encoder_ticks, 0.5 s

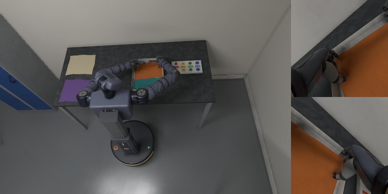R joints 80 55 -106 81 58 -34 46, 639 -351 39, 2 0 -100, 100 4 2, 44, tips 15 6 124, 15 88 126, 7 44 74, -10 40 66, -22 40 59. L joints 67 -9 -88 56 30 -70 77, 621 -127 34, 2 0 -100, -100 -4 -2, 44, tips 15 -6 124, 15 -87 125, 6 -43 74, -10 -40 66, -21 -39 60. Torso joints 751. Base. Camera -626 -380 1734, 46 9 -88, 1 -100 -9
2959,2672,843,2974,2711,1667,2570,44,15,6,124,15,88,126,7,44,74,-10,40,66,-22,40,59,2810,1950,1052,2684,2393,1249,2924,44,15,-6,124,15,-87,125,6,-43,74,-10,-40,66,-21,-39,60,751,0,0,2048

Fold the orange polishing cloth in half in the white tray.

2934,2659,846,2953,2690,1686,2584,45,15,6,124,15,88,126,7,44,74,-10,40,66,-21,40,59,2796,1944,1047,2664,2381,1268,2927,44,15,-6,124,15,-87,125,6,-44,74,-10,-40,66,-21,-39,60,751,0,0,2048
